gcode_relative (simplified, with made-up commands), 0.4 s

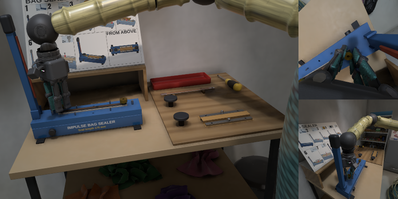R 858 57 94, 0 -1 -100, 100 5 0, 20. Base. Camera 81 422 435, 66 -64 -40, -72 -69 -7

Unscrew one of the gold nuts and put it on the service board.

G91 G1 X0.3 Y0.9 Z0.6 A-0.1 B0.5 C43.3 S0.0
